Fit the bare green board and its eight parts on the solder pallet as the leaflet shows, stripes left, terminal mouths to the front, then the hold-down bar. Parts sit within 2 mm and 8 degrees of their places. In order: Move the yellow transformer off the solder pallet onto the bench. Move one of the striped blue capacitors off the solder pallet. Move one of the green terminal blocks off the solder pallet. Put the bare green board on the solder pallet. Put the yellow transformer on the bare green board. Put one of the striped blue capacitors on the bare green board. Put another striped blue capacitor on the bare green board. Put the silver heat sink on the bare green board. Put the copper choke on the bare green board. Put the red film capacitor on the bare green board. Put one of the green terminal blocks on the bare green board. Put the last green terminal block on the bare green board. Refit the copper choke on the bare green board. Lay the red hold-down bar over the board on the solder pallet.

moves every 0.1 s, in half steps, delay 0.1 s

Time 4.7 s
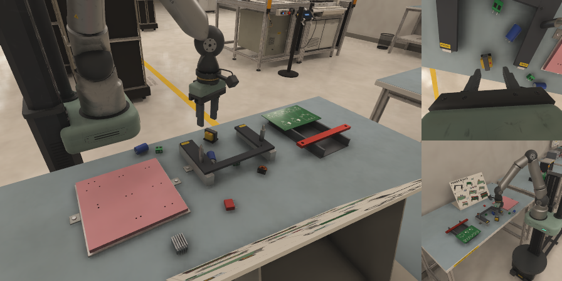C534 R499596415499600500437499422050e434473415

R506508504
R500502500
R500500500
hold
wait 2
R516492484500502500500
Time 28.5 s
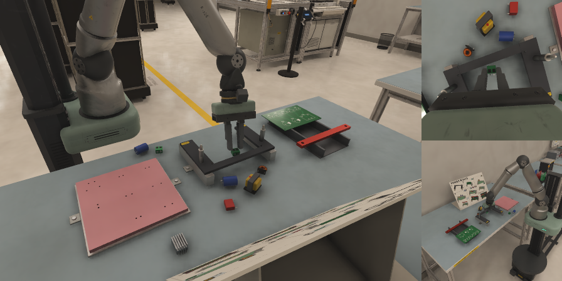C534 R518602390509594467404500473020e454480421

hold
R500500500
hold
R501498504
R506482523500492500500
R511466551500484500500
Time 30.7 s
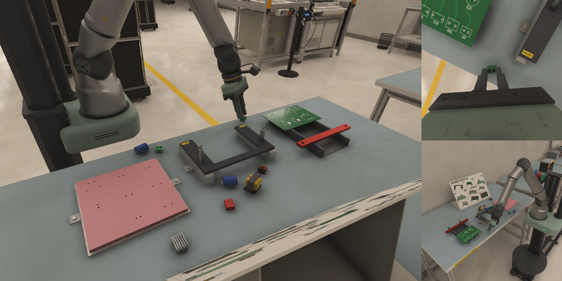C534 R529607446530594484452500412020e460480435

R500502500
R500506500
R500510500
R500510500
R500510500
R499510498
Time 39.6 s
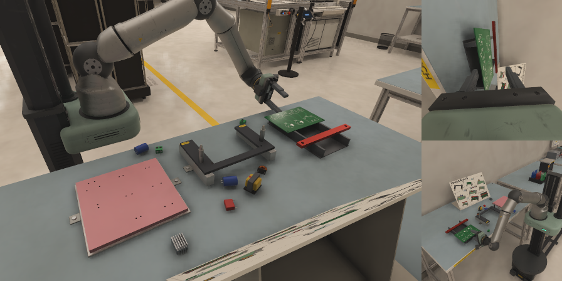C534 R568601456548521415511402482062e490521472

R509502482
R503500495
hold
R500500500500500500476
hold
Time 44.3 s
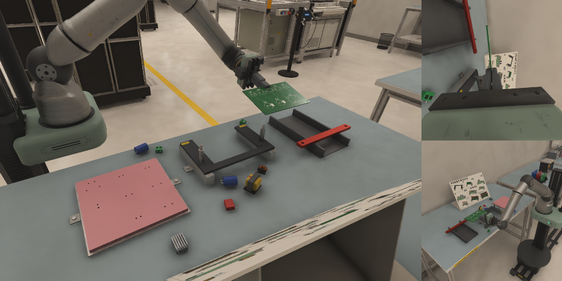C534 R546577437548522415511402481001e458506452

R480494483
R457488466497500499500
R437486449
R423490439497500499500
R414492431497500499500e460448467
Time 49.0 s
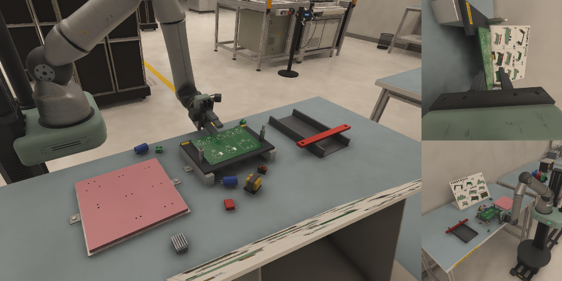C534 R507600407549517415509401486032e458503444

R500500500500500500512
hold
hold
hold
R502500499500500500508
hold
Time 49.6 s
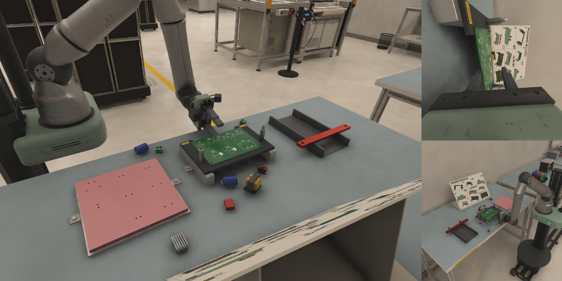C534 R507600406549517415509401486044e458503444

hold
hold
R493498511
R480496530e496498512
R478482537e489488510
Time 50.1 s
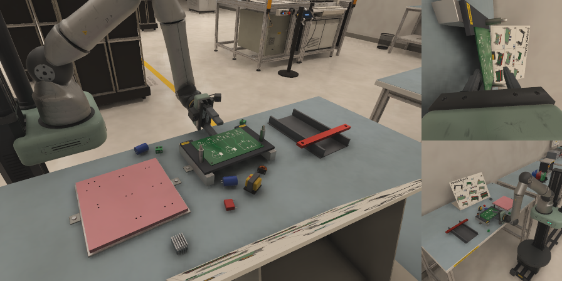C534 R507600408549517415509401486052e457503445

R485460526
R494450506503506501500
R501454485508520504500
R507468464517536507500
R509484451524550509500
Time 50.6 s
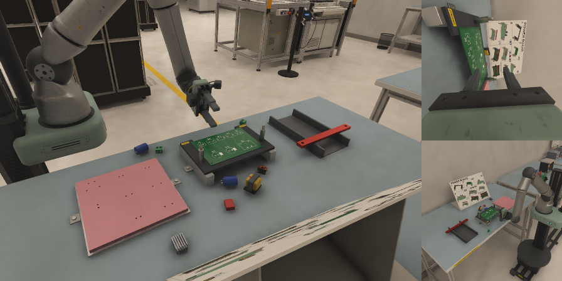C534 R504590410540522411509402481052e451495444

R510496448530558507500
R511500450531560505500
R510502454532560500497e520518445
R509506457533562498497e523524442
R510506459532562494500e524526444
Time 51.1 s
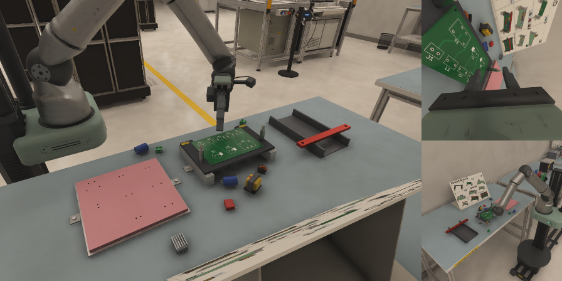C534 R507589397488548413493413452049e452495431

R511506463530560490500
R513508464527560487500
R514508466526560483500
R516508465525562479500
R518508465522562478500
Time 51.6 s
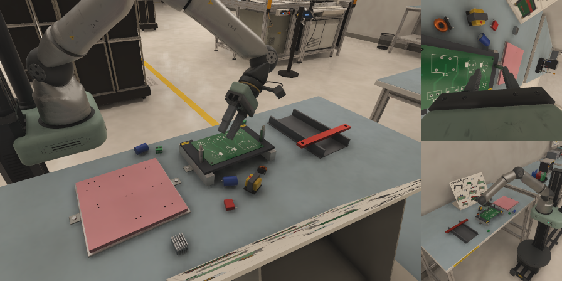C534 R510590387455572448452431445049e458502416

R521512468519560475500
R522510470516560472500
R523510467513560470500
R524512465509560470500
R525512467506560468500
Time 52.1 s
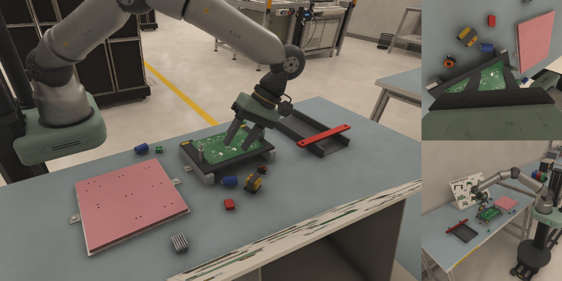C534 R516593378458590488413456476049e459508402

R527512466502560468500
R528512463498560469500
R528514463496560468500
R526514464492558471500
R523516467491552473500
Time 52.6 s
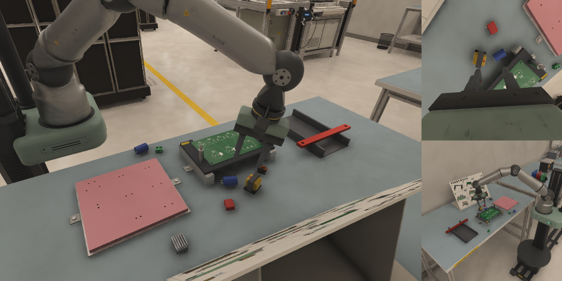C534 R524597368485599504406484531049e454506393

R517518475491542480500
R509514482491530486500
R508510491495516491500
R503504497499506496500
hold
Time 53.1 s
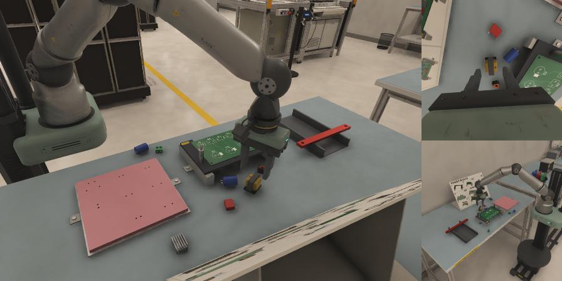C534 R527601363500600500418500558049e451503393

hold
hold
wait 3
R500524500498502501500
R502544499498504501500
R503548501
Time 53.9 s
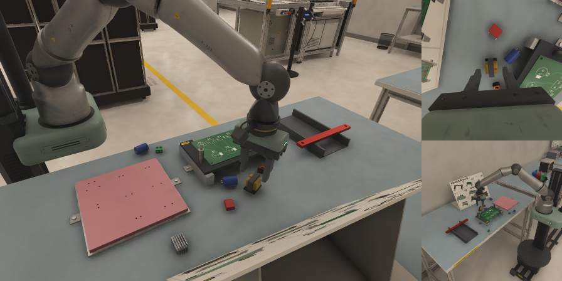C534 R527604363500600500419500559049e452504393

R500536500
R500520500
hold
hold
R500500500500500500476
hold
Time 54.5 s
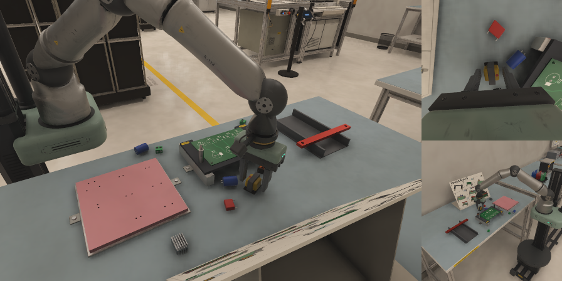C534 R528610363500600500419500559049e454508392

hold
hold
R500486500
R500464500
R500450500
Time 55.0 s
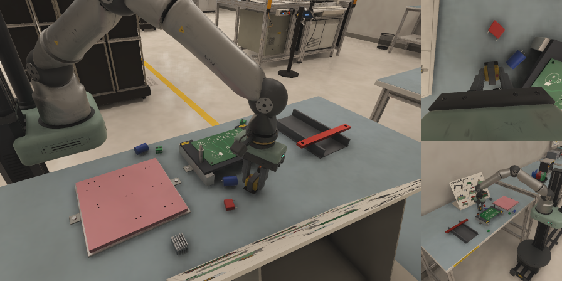C534 R528609363500600500419500559031e454507392

R500456500
R500472500
R502486499
hold
hold
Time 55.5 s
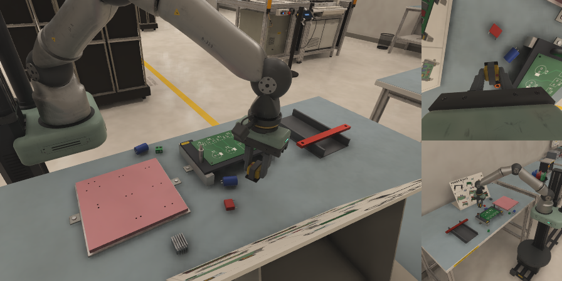C534 R528600363500600500419500559031e452503393

hold
R499486528500508500500
R499472559500516500500
R498470591500526500500
R497478606500534500500
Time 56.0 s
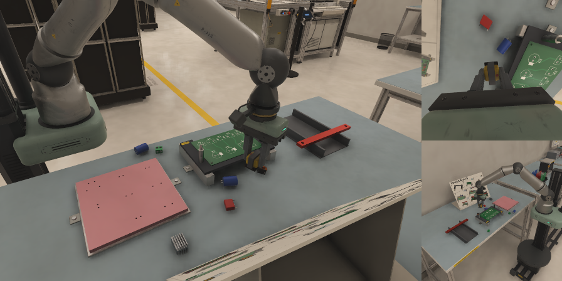C534 R528596372500600500425500566031e451500397

R498490608498536501500
R498502597499534503500
R500516570501526502500
R499520542502518499500
R498514520
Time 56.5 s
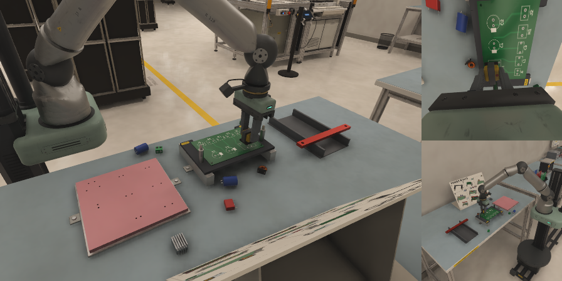C534 R527597396499600499447500585031e450494412

R500504506500502500500
hold
hold
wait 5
R500502500
R500506500
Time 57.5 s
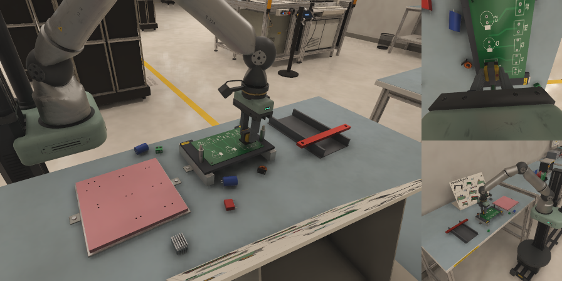C534 R527598398499600499449500586031e451494413

R500510500501500497500
R500512500
R500510500
R502510499
R500508500
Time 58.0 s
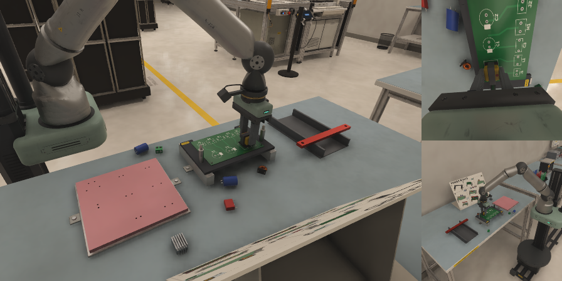C534 R527601398500600500449500586031e451495413

hold
R500500500
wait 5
R500500500500500500512
hold
hold
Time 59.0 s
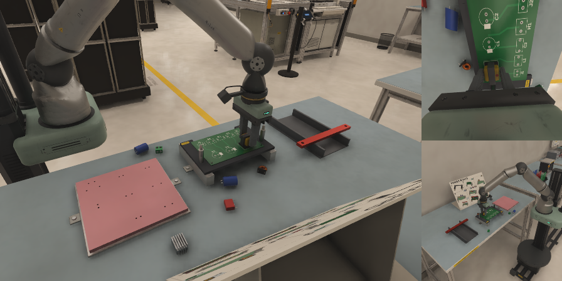C534 R527601398500600500449500586044e451495413

hold
hold
R500482500
R500458500
R486442502501512497500
R466442505504528492500
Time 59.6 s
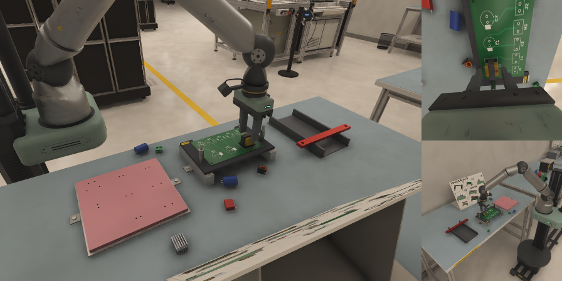C534 R527595398501600500450500587043e450494413

R449454506506546485500
R437470506506560481500
R434484505504568480500
R434492505501570479500
R438500504499568479500
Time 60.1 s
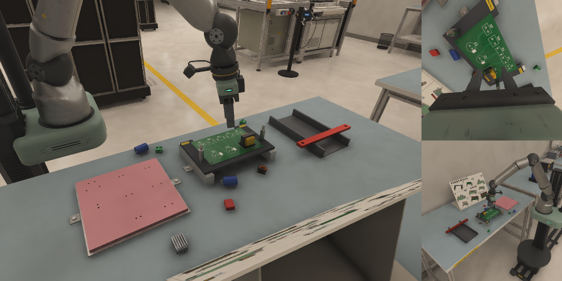C534 R512586399517599499500501600043e432479418

R439504501496568480500
R441506500494566481500
R445508499492560482500
R449508498489556485500
R451510499488554489500
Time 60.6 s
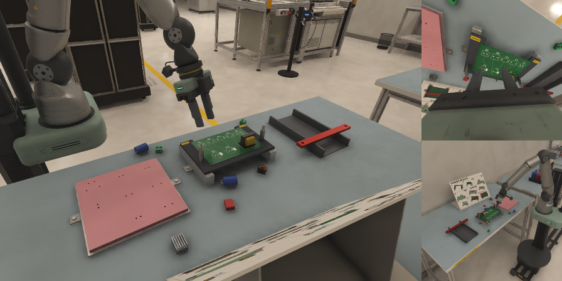C534 R496588399530593479557500582043e416471430

R453510499488552489500e488500548
R453512497488554489500
R448512496486558490500
R443514500482562491500
R436514498479566492500
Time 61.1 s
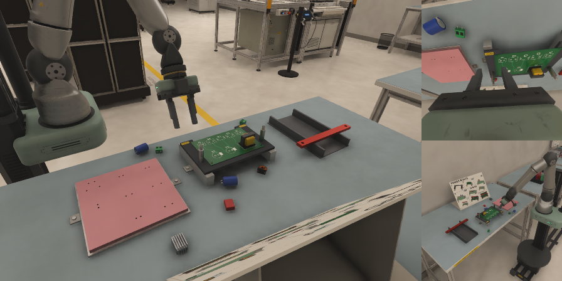C534 R482591399521587455590500543043e414471446

R432516499477568495500
R433520501477570499500
R431524502477570501500e543552568
R432524504478570503500
R432524504479568507500
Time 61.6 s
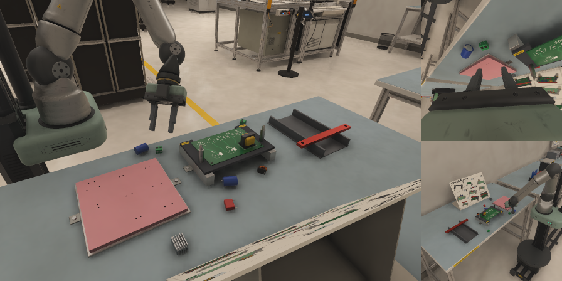C534 R463596399486574434598500479043e421483470

R439526507482562510500
R449524506486554509500
R464520506490540508500
R478516503495526504500
R490508501499512503500
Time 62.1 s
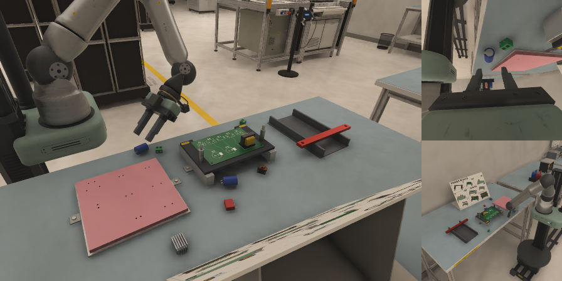C534 R449602400449562440576500435043e435497477

hold
R503500501500500500500
hold
R500500500
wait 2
R499512498500508500500
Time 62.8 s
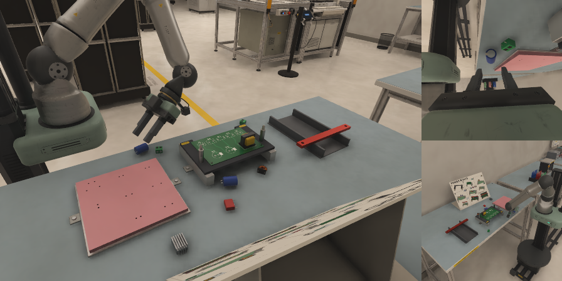C534 R449603400447562442574500433043e437499477

R496526495500514500500
R496534495498510501500
R497536499500506500500
R500530500
R502524499
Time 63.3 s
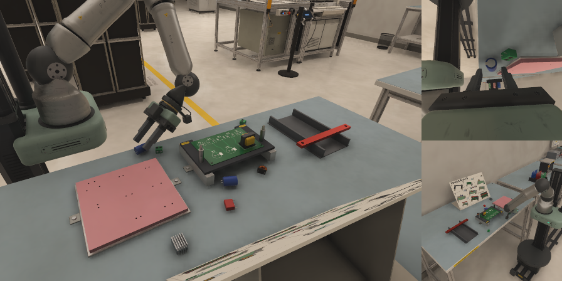C534 R448609400442561446569500427043e444505477

hold
R500504500
R498500501500500500475
hold
R500500500
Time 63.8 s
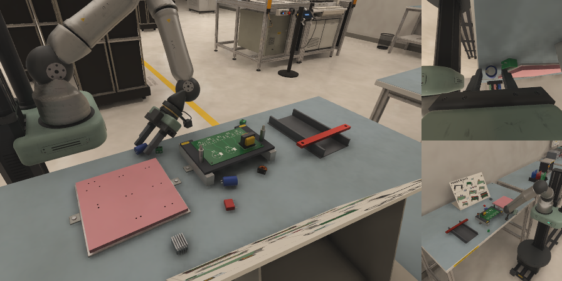C534 R448612400442561446568500427042e446507477

hold
R500496500
R500476500
R500456500
R500454500e473462490
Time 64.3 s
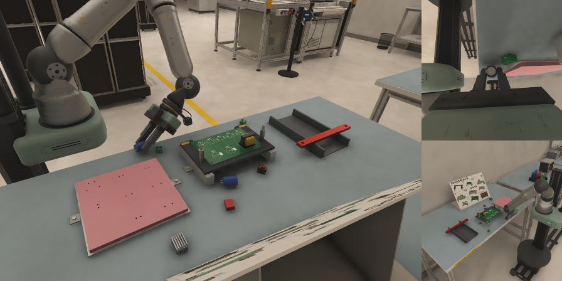C534 R448609400442561446568500427024e444506477

R500464500
R500480500
hold
hold
hold
B504500500
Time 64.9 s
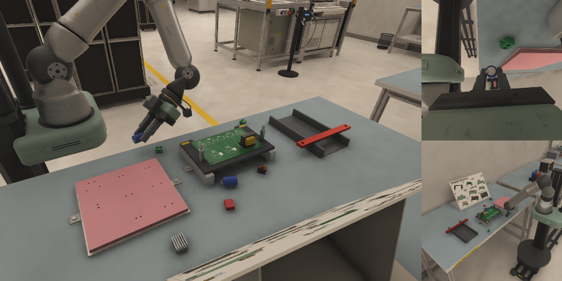C534 R448602400442561446568500427024e440499475

B516500500
B532500500
B545500500
R503500501 B550500499
B547500499
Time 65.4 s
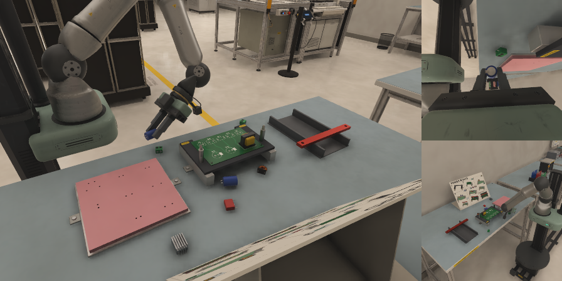C534 R458603406442561446568500427024e450499481

B536500500
B520500500
hold
hold
hold
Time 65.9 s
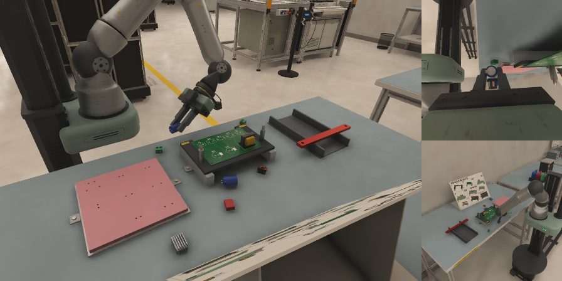C534 R473602414442561446568500427024e465500490

hold
hold
R510486492508514491500
R520474485517530480500
R528472476522542470500
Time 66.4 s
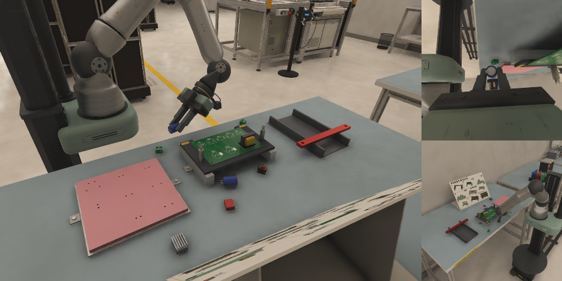C534 R473601414442564450565500424024e464498487

R530478477522548463500
R534484476520552458500
R536488475517554455500
R538492475512552454500
R540494474506552454500
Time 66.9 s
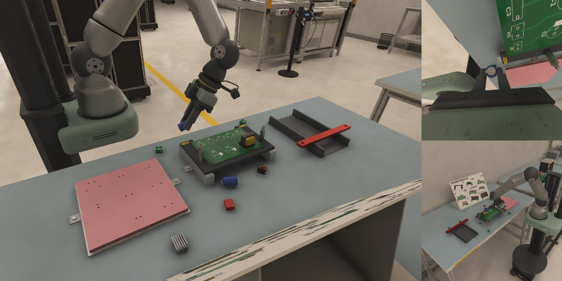C534 R482596407456589489525500403024e462485465

R540494474501552453500
R539494470497552453500
R538496468493554452500
R538498468487554454500
R537498465481552456500
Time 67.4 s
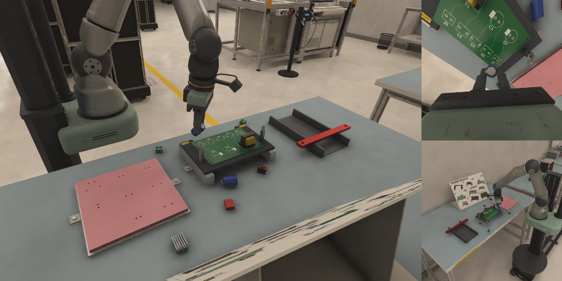C534 R493594399497600501474500403024e453477454

R536498463477552457500
R534500463474552460500
R530502463471552463500
R527506466468548468500
R519508468468542475500
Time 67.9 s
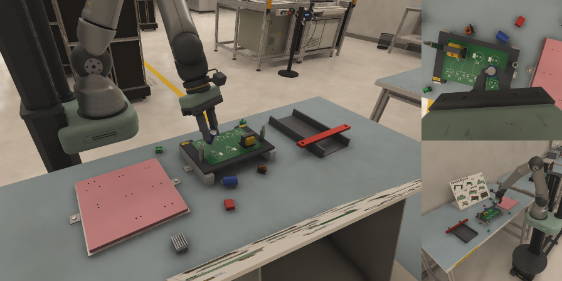C534 R502594389530591472431501428023e447474454

R513510477475532483500
R508512487482522489500
R505508496489512493500
hold
R500500500
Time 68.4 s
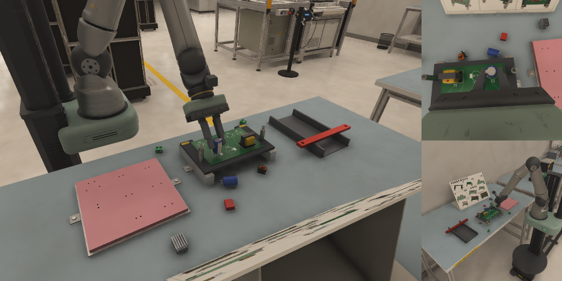C534 R505597384532578446414500449023e450475449

hold
hold
hold
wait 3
R500502500501500502500
R498506501
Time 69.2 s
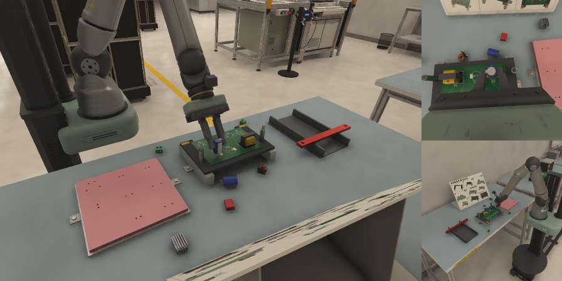C534 R505597384532578446414500449023e450475449

R498508501501502502500
R498510501
R501510502e503500484
R500510500e502500480
R500508500e504500486
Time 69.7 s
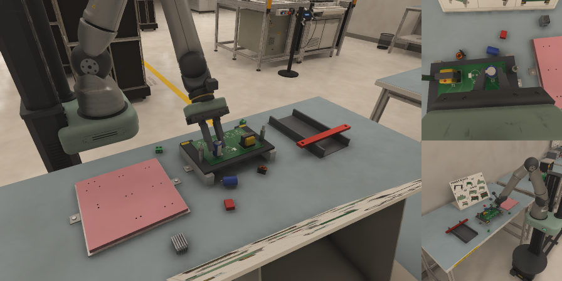C534 R505599384530579446413500450023e452476449

R500508500
R500508500
R500500500
hold
hold
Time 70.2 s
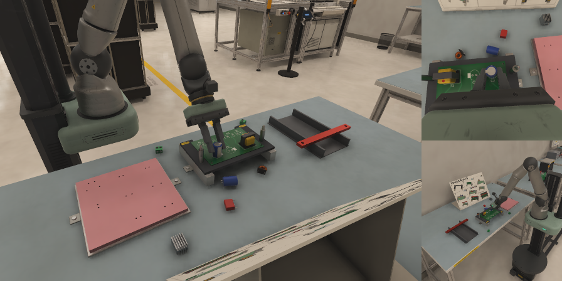C534 R505600384531579446413500450023e453476446

hold
hold
hold
R500500500500500500512
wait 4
R498482501
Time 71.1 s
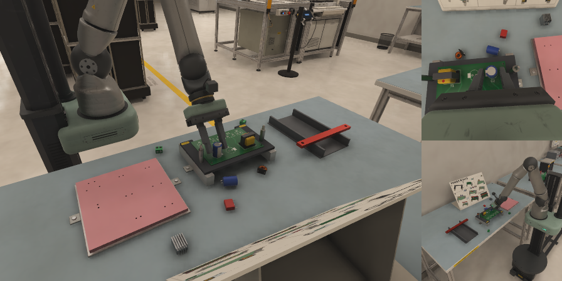C534 R505600384530579446413500450035e453476447

R497458499
R500442500e455480530
R502440499e443474500
R500446500
R498456501
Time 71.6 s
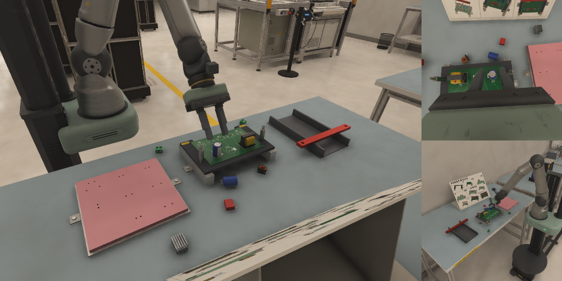C534 R505588384531579447413500450035e443472450

R501468502
hold
hold
R500500500
hold
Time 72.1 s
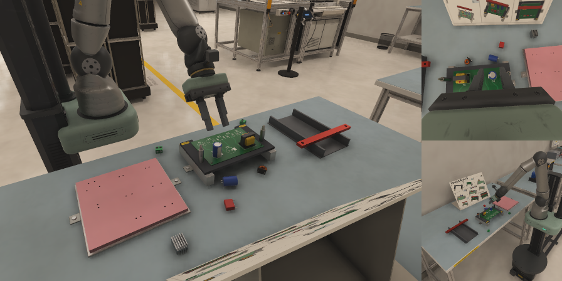C534 R505582384530579446413500450035e435469446

hold
R502500499
R506498500500494500500
R519496500497484503500
R534492499493474504500
